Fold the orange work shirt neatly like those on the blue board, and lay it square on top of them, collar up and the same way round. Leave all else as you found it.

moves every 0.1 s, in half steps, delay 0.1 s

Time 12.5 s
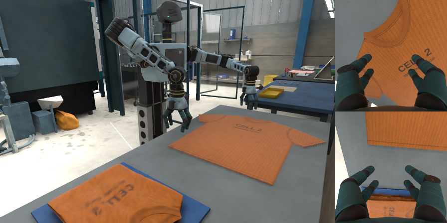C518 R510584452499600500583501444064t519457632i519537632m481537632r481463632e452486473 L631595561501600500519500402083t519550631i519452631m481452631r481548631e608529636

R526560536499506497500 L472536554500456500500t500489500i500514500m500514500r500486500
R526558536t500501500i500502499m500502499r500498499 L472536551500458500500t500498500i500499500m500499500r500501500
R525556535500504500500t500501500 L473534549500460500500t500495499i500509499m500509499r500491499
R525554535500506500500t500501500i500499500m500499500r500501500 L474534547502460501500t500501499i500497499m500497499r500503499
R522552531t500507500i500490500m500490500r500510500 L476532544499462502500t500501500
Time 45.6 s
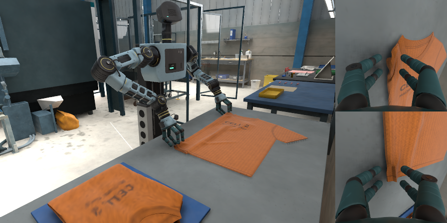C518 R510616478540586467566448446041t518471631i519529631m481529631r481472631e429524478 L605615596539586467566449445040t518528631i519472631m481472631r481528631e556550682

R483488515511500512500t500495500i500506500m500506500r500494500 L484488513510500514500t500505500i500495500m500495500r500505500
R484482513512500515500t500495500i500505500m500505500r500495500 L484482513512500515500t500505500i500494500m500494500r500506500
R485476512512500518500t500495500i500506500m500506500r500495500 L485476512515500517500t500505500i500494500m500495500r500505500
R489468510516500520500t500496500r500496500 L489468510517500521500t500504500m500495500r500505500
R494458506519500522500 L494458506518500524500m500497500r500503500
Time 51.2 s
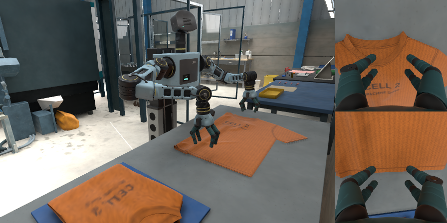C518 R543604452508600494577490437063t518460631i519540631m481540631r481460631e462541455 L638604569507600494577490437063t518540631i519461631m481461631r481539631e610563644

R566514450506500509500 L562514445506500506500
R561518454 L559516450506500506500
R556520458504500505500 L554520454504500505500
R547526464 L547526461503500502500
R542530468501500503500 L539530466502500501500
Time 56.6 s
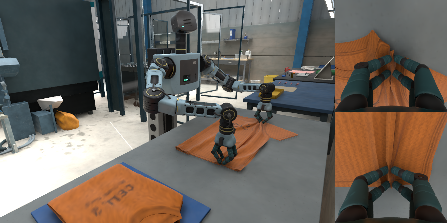C518 R560620439500600500577500436001t518489628i519507627m481509628r481491628e485555454 L654620554500600500577500436002t519512628i519494626m481492627r481509628e615571621

R492502505t500514493i500481489m500478488r500523488 L493502507t500479489i500527482m500529480r500469480
Rt500517491i500477486m500474484r500526484 Lt500477487i500529479m500531478r500467477
R494502506t500523487i500469478m500466476r500534475 L494502506t500476486i500530477m500533476r500465475
R494502506t500524486i500469477m500465474r500535474 L494502506i500531477
R494502506i500469477m500465474 L494502506
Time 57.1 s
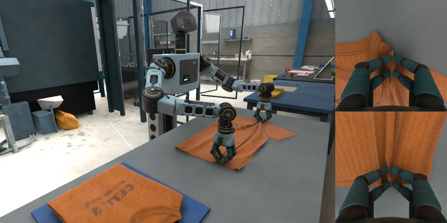C518 R559620440500600500577500436000t518490628i519506627m481509628r481492629e484554454 L653620555500600500577500436001t519511628i519494626m481492628r481509628e615571622

R494502506i500469476r500535473 L494502506m500533475
R494502506 L494502506r500465474
L494502506
R495502504
hold
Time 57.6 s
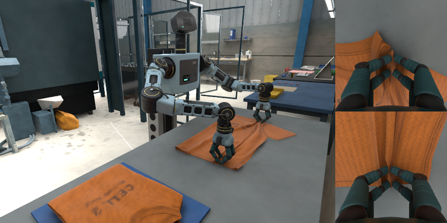C518 R558620441500600500577500436000t518490628i519506627m481509628r481492629e483554454 L652620556500600500577500436001t519511628i519494627m481493628r481509628e615571623

hold
R497502501
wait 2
R497492501 L499492502
R497482501 L499482502
R497470501 L499470502
R496462499 L498462503
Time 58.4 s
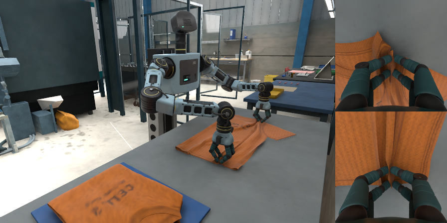C518 R558619441500600500577500437000t518490628i519506627m481509628r481492629e483554454 L652619556500600500577500436001t519511628i519494627m481493628r481509628e615570623

R494458501502500501500 L497458505502500501500
R492456505 L495456508503500502500
R490454508502500504500 L491454511504500505500
R486452510504500505500e497478493 L487452513504500505500e516474505
R481450514504500505500 L483450515504500505500e519464515
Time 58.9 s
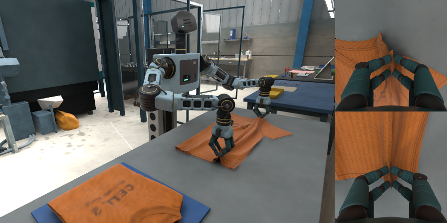C518 R557610442499600501577502436000t518490628i519506627m481509628r481492629e481551453 L651610557499600501577502436001t519511628i519494627m481493628r481509628e617568624

R476450518504500505500 L479450517e520458520
R474448521 L474448521502500504500e517456525
R470448524502500504500 L469448525502500504500e515456529
R466448526504500505500 L467448529504500505500e512454532
R465448527504500505500 L464448529504500505500e511454531
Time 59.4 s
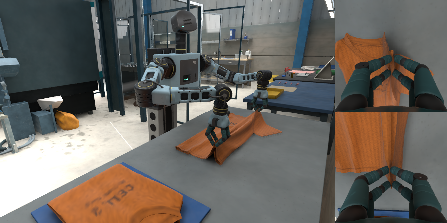C518 R552600445496600503577505437000t518490628i519506627m481509628r481492629e478547452 L647600561497600503577505437001t519511628i519494627m481493628r481509628e620560628

R464448529506500506500 L464448529503500507500e509452530
R464448529506500506500 L466446530505500508500e509452527
R463448528506500506500 L465446532505500508500e507452526
R461448530506500506500 L463446531506500509500e505454525
R461448530506500509500m500465474 L462448533506500509500e502454525
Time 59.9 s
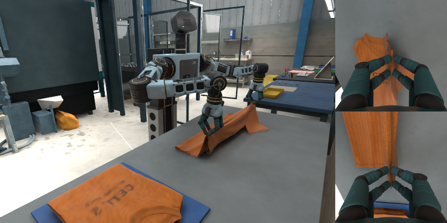C518 R545590451493600506577509437000t518490628i519506627m481509628r481492629e473543452 L640590567493600506577509437001t519511628i519494627m481493628r481509628e622550635

R460448531506500509500 L460450531506500509500e501460520
R460450531506500509500 L462452533506500509500e499464521
R460452531506500506500 L460452531505500508500e496472521
R460456531506500506500 L459454533505500508500
R460458531506500506500 L459456533506500506500
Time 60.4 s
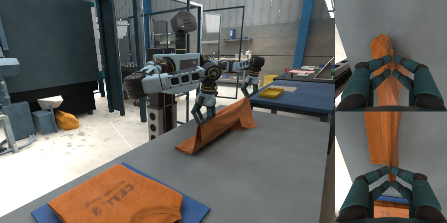C518 R537580457488599509576515437000t518490628i519506627m481509628r481492629e469539452 L632580573489599510576515437001t519511628i519494627m481493628r481509628e622542640

R460458531506500506500 L462460533506500506500
R461462530506500506500 L463462531506500506500
R463464528506500506500 L463464531505500508500
R464468529506500506500 L463466531505500508500
R465470527506500506500 L466470530
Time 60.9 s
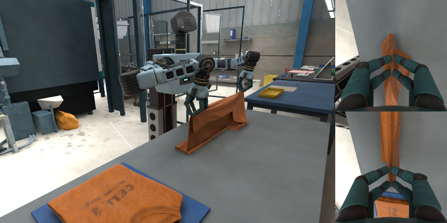C518 R530572463485598512576519438000t518490628i519506627m481509628r481492629e464536453 L625572579485598513576520438001t519511628i519494627m481493628r481509628e620538645

R465474527506500506500 L468472527504500505500
R469476525506500506500 L469476525504500505500
R470478524 L470478524506500506500
R472480520504500505500 L474482521
R476484518 L477484521504500505500
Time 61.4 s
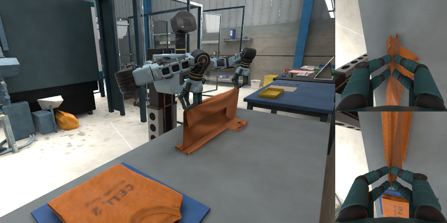C518 R523567468482597515575524439000t518490628i519506627m481509628r481491629e460533454 L619567584482597515575524438001t519511628i519494627m481493628r481509628e618535649

R482490512502500504500 L483490515
R490494508
hold
hold
hold
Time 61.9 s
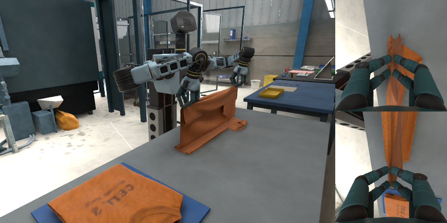C518 R521565470480597516575526439000t518490628i519506627m481509628r481491629e458532455 L616565587480597517575526439001t519511628i519494627m481493628r481509628e616533650

hold
hold
hold
L499498502
hold
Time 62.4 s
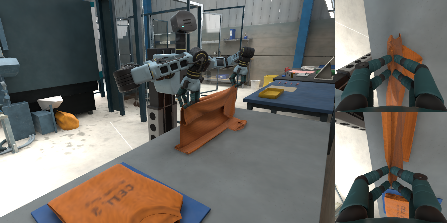C518 R521565470480597516575526439000t518490628i519506627m481509628r481491629e458532455 L616565587480597517575526439001t519511628i519494627m481493628r481509628e616533650

hold
hold
hold
hold
hold
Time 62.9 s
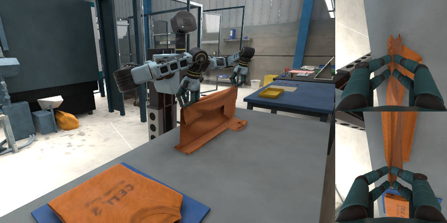C518 R521565470480597516575526439000t518490628i519506627m481509628r481491629e458532455 L616565587480597517575526439001t519511628i519494627m481493628r481509628e617533650

hold
R505502496 L505502496
R511506490 L511506490e508500491
R517510485 L517508485e512502486
R522512481 L522510481e514504478
R525512480 L525512480e515506477
R526514479500500500500 L526514479500500500500
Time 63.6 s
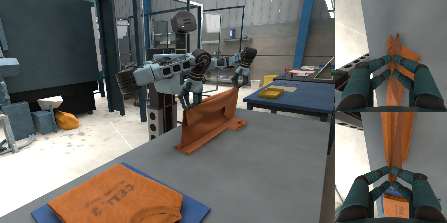C518 R524567468479596516575526439000t518490628i519506627m481509628r481491629e461533454 L619567584480596517574526439001t519511628i519494627m481493628r481509628e618534648

R527516477 L528518480
R529520478502500501500 L529520478500500500500
R530522476 L530522476502500501500
R531524475e532504492 L531524475
R532526473500500500500e529500493 L532526473502500501500e515508469
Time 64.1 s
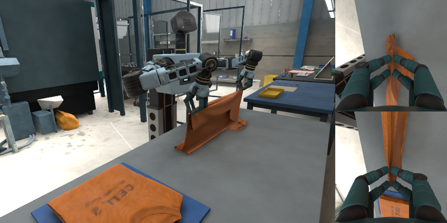C518 R530571463479596518574528439000t518490628i519506627m481508628r481491629e467537452 L625571579479596518574528439001t519511628i519494627m481493628r481509628e621536643

R532528473502500501500e529496493 L532528473e515498469
R531532475e532498492 L532532473502500501500e513496473
R532536473501500503500e533502493 L532536473e514496471
R532540473501500503500 L534538474501500503500e512506470
R532542473502500504500 L534542474502500504500e513510465
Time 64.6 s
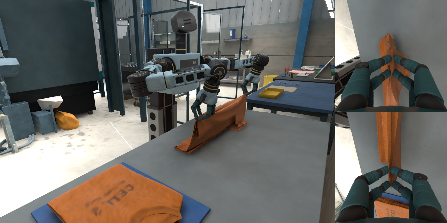C518 R537577457477595519574530440000t518490629i519506627m481508628r481491629e473537451 L632577573477595519574530439001t519511628i519494627m481493628r481509628e624537637

R534544474 L532544473502500504500e514510461
R533544476502500504500 L532546473503500502500e512506463
R532544473502500504500e540506497 L531544475503500502500
R531546475502500504500e542506499 L531546475503500502500
R531546475502500504500e543506500 L533546476503500502500
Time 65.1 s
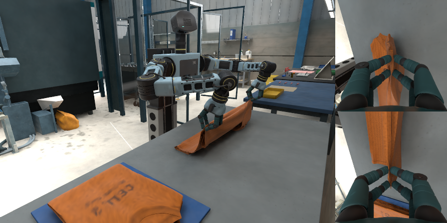C518 R544586452474594521573534440000t518490629i519506627m481508628r481491629e481539450 L639586568474594521573534440001t519511628i519494627m481492628r481509628e627539629

R531546475502500504500 L531548475502500504500
R530546476502500504500 L530546476502500504500
R530548476502500504500 L530548476502500504500
R527548477503500502500i500469477 L529546478503500502500
R527546477503500502500 L527546477503500502500t500476486
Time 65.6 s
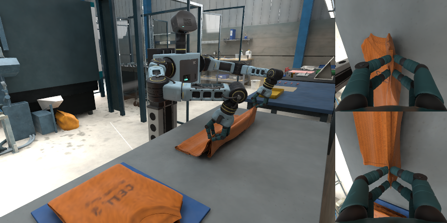C518 R550596446471593524571538441000t518490629i519506627m481508628r481491629e490542450 L645596563470593524571538441001t519511628i519494627m481492628r481509628e628542620

R526546479502500504500 L526544479503500502500
R525544480502500504500 L523544479503500502500
R524542482502500504500 L522544481503500502500
R522542481502500504500 L521542483502500504500
R521540483 L521540483502500504500
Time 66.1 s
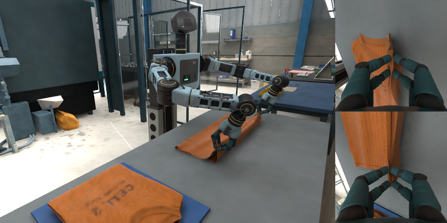C518 R555604442468591527570542442000t518490629i519506627m481508628r481491629e500545452 L650605558468591526571541442001t519511628i519494627m481492628r481509628e629545610

R520538484501500503500 L520538484503500502500
R517534485501500503500 L519536486503500502500
R517532485 L517532485
R516530487502498501500 L516530487502502501500
R515528488 L516528487
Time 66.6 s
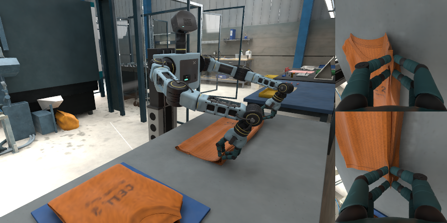C518 R560613438466590528569545443000t518490629i519506627m481508628r481491629e510548456 L655613555465589528569545443001t519511628i519494627m481492628r481509628e627548599

R514526490 L513526487
R511522490499500502500 L511522490500500500500
R506514494 L506514494i500532476
hold
L499502502501500498500
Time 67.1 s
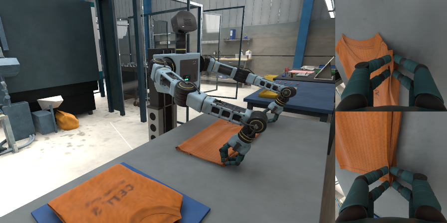C518 R563618436465589529569546444000t518490629i519505627m481508628r481491629e519550460 L658618552464589528569546443001t519511628i519494627m481492628r481509628e625550590

R499500502
hold
hold
hold
hold
L496498502
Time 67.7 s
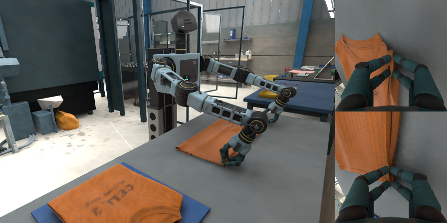C518 R563618436465589529569545443000t518490629i519505627m481508628r481491629e520550461 L658618552465589529569545444001t519511628i519494627m481492628r481509628e624550589

R495498504 L495498504
hold
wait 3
R500498500498500499500 L500500500498500499500
R503500499498500496500 L502500497498500496500
R507500497 L505500496496500495500
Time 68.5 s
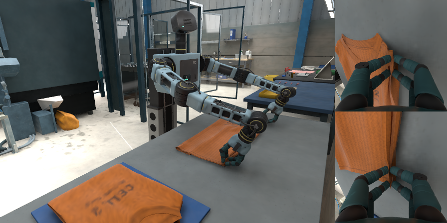C518 R563618436465589528569545443000t518490629i519505627m481508628r481491629e519550460 L658618552465589529569545444001t519511628i519494627m481492628r481509628e624550590

R505500496496500495500 L505498496496500495500
R504498498 L504498498
hold
hold
hold
